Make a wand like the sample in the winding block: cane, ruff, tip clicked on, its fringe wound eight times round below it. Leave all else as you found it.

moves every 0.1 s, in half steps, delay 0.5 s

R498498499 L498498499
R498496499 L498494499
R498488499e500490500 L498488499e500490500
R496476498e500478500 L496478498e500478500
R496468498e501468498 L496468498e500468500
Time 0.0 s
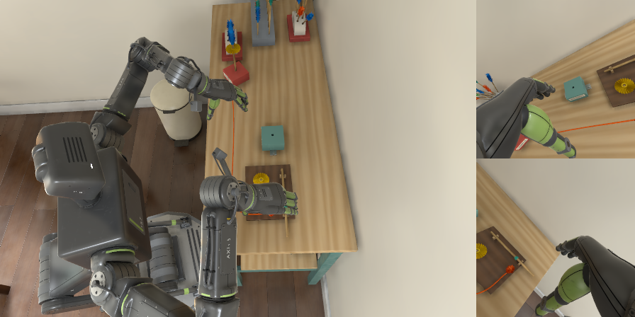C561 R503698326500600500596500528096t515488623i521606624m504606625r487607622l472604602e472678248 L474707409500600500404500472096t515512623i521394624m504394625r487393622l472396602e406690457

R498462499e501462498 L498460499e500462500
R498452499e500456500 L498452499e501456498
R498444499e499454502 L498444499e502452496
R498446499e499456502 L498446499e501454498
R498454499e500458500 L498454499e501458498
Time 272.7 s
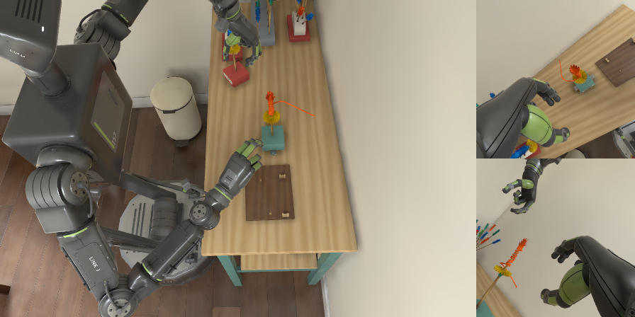C561 R495701367557544569528410534058t515510624i524583626m506583625r490540566l479539560e408714273 L485671429466594499406466497049t515485625i524421626m506420626r490460566l479461560e434629490

hold
hold
hold
hold
hold
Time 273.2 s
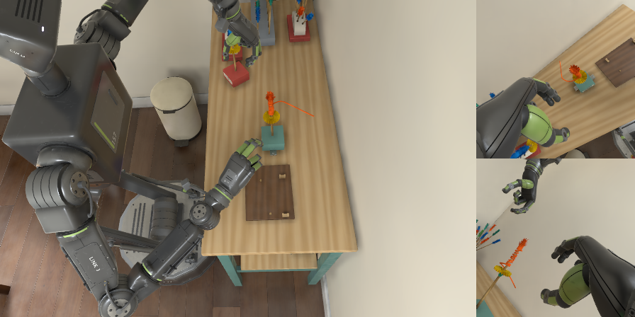C561 R495701367557544569528410534058t515510624i524583626m506583625r490540566l479539560e408714273 L485671429466594499406466497049t515485625i524421626m506420626r490460566l479461560e434629490

hold
hold
hold
hold
hold
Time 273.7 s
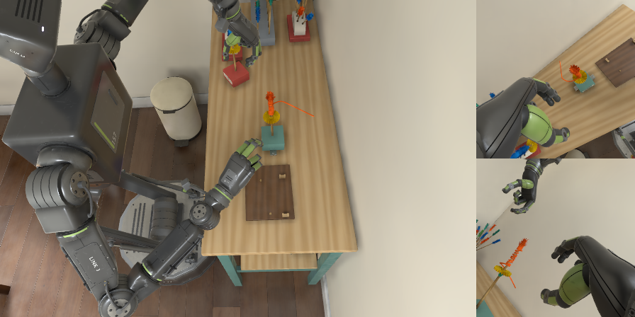C561 R495701367557544569528410534058t515510624i524583626m506583625r490540566l479539560e408714273 L485671429466594499406466497049t515485625i524421626m506420626r490460566l479461560e434629490

done
